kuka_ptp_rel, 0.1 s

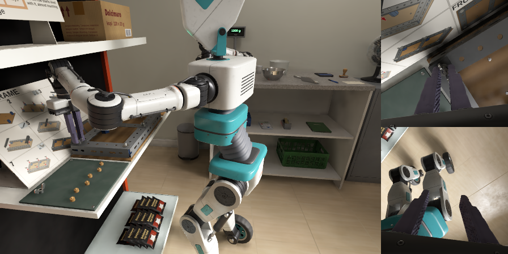R joints 101 81 -74 131 -52 110 -91, 231 -294 107, -26 14 -96, -49 -87 0, 56. L joints 93 74 -78 92 92 -105 16, 433 465 61, 0 0 -100, -2 -100 1, 14. Torso joints 316. Base. Camera -322 892 435, 47 -79 -40, -86 -51 -1

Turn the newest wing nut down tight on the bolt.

L: PTP_REL {A1 -0.51, A2 0.40, A3 0.67, A4 0.68, A5 -0.28, A6 0.25, A7 -11.65}
L: GRIP(0.2)
